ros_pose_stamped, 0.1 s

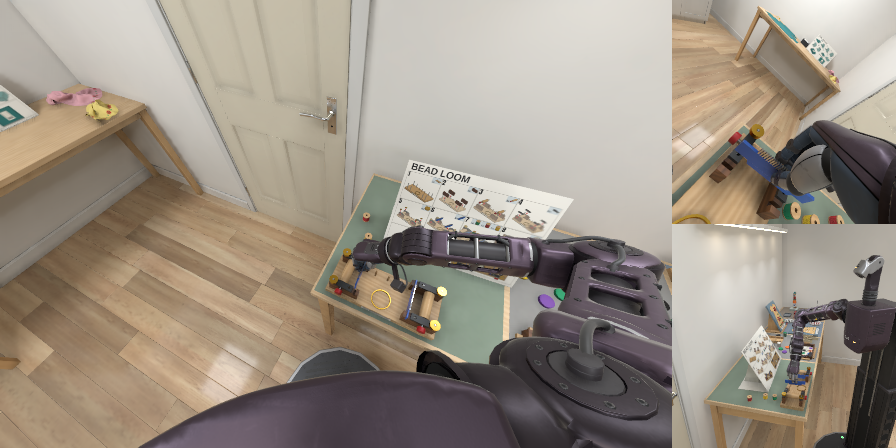R 363 -119 129, 1 1 -100, 56 83 1, 0, tips 12 32 105, 20 44 105, 5 45 106, -9 36 47, -18 35 43. Base. Head -8 55. Camera 122 -14 698, 57 -8 -82, -14 -99 0
pose: {position: {x: 0.3629, y: -0.1187, z: 0.1295}, orientation: {x: 0.291, y: 0.957, z: 0.005, w: 0.004}}
gripper: {position: 0.0000}
thumb: {thumb_x: 0.0115, thumb_y: 0.0324, thumb_z: 0.1047}
index: {index_x: 0.0200, index_y: 0.0437, index_z: 0.1055}
middle: {middle_x: 0.0046, middle_y: 0.0445, middle_z: 0.1056}
ring: {ring_x: -0.0087, ring_y: 0.0364, ring_z: 0.0471}
little: {little_x: -0.0182, little_y: 0.0351, little_z: 0.0426}
base: {forward: 0.0000, left: 0.0000, turn_left: 0.000}
head: {pan: -0.141, tilt: 0.959}

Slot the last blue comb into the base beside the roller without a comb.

pose: {position: {x: 0.3614, y: -0.1214, z: 0.1208}, orientation: {x: 0.300, y: 0.954, z: 0.016, w: 0.016}}
thumb: {thumb_x: 0.0130, thumb_y: 0.0476, thumb_z: 0.0993}
index: {index_x: 0.0177, index_y: 0.0355, index_z: 0.1025}
middle: {middle_x: 0.0042, middle_y: 0.0371, middle_z: 0.1020}
ring: {ring_x: -0.0090, ring_y: 0.0358, ring_z: 0.0468}
little: {little_x: -0.0176, little_y: 0.0343, little_z: 0.0431}
base: {forward: 0.0000, left: 0.0004, turn_left: 0.000}
head: {pan: -0.143, tilt: 0.958}
